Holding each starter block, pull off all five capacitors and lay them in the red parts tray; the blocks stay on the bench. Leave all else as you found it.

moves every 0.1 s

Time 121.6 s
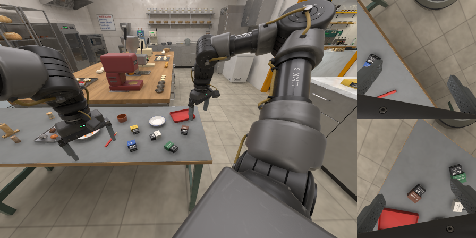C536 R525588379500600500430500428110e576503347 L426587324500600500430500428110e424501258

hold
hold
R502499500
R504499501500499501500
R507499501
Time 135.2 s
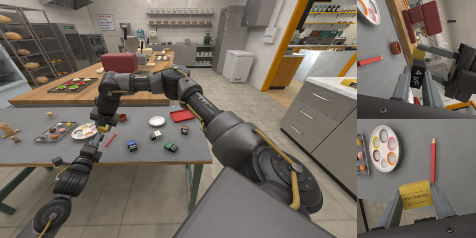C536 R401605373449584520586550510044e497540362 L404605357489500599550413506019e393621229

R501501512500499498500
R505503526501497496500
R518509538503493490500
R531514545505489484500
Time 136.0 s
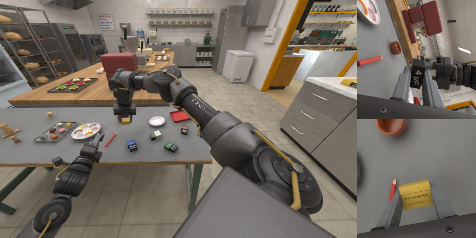C536 R421617402477595520592515536044e490542358 L404604357488500599550413506019e393621229

R518544520505491486500
R507538508503495492500
R503527501
R501517499
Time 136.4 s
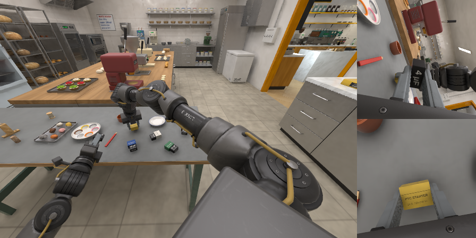C536 R426633407488597523590500545044e482553354 L404605357488500599550413506019e393621229

R500507500500500500500
hold
hold
R500500499500500500523
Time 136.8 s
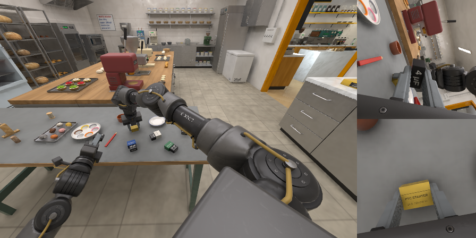C536 R426635408489597523590500545044e482554354 L404605357489500599550413506019e393621229

hold
hold
hold
hold
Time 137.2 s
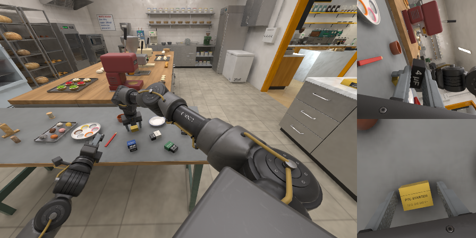C536 R426635407488597523590500545067e482554354 L404605357488500599550413506019e393621229

hold
hold
hold
R500488500
R499475499500501501500
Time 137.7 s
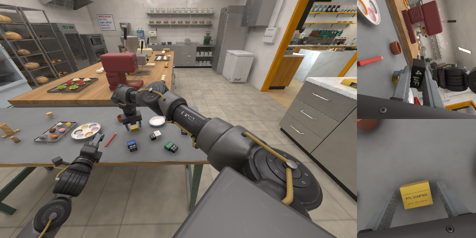C536 R426631407488597523590500544067e482553353 L404605357489500599550413506019e393621228

R495460493500504506500
R489454484500507511500e531463516
R480458470500510515500
R473469457499511517500
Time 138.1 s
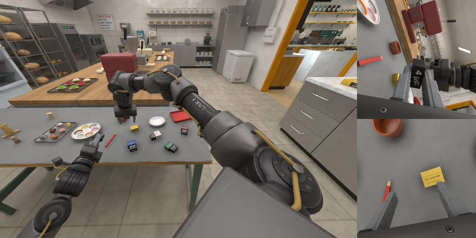C536 R419615398475593526593516534067e492540359 L404605357489500599550414506019e393621229

R467477451499512517500
R467482450499512517500
R470486447499511517500
R476488447499511517500e497499498
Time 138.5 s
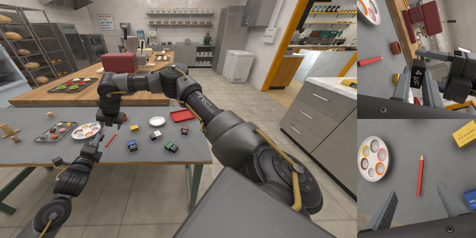C536 R406607376457585531590540517067e496539361 L404605357489500599550413506019e393621229

R485492450499509513500
R493495456499506509500
R499498467499503505500
R502500478 L500500500
